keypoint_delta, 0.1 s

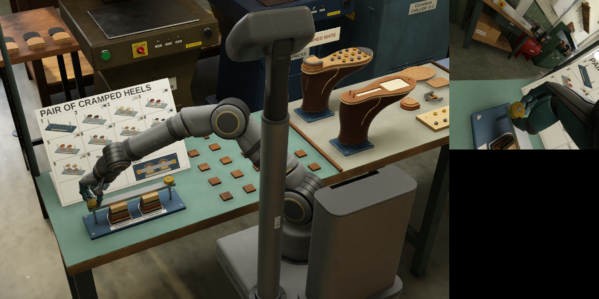R -383 1040 1199, 0 100 0, -85 0 53, 16, tips 10 25 103, 18 57 105, 3 50 104. Base. Camera 1133, -1 59 81, 100 2 0

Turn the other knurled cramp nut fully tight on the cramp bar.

R499499497488500507511500491t503505499i500496499m500499499 B500500500
